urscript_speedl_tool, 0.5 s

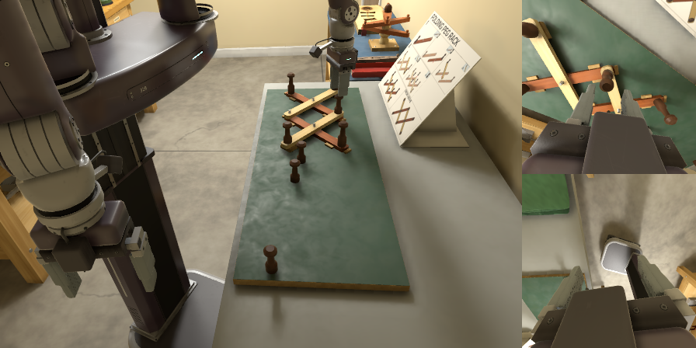R -229 405 303, 0 100 0, -100 0 -4, 94. L 204 502 1049, 1 100 0, 26 0 -96, 46. Base. Camera 633, -4 61 79, 100 7 0

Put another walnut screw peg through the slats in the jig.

speedl(in_tool([0.002, 0.000, 0.001, 0.00, 0.00, 0.00]), a=5) # right
rq_move(0) # right
speedl(in_tool([-0.183, 0.177, -0.037, -0.01, -0.01, 0.47]), a=5) # left
rq_move(130) # left
set_base([0.000, 0.000, 0.000])
